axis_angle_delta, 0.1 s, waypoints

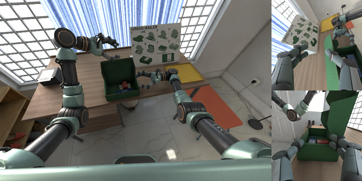R 578 -39 857, -20 98 -1, 97 20 12, 70, tips 0 -44 146, 12 43 147, -12 43 147. L 633 84 1041, 47 -74 -48, -83 -18 -53, 47, tips 0 33 146, 12 -31 147, -12 -31 147. Base. Head -2 52. Camera 124 -3 1337, 62 -2 -79, -3 -100 0

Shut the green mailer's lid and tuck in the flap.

right position: -0.1 -0.1 -1.5; rotation: -0.51 -0.86 -0.07 1.9; gripper: 7.4; thumb: 0.0 -0.3 0.0; middle: 0.0 0.0 0.1
left position: -0.5 -0.1 -1.0; rotation: 0.44 -0.66 -0.61 0.3; gripper: 4.8; thumb: 0.0 0.1 0.0; index: 0.0 0.0 0.0; middle: 0.0 0.0 0.0
base: 0.0 0.0 0.0
head: -0.3 0.8
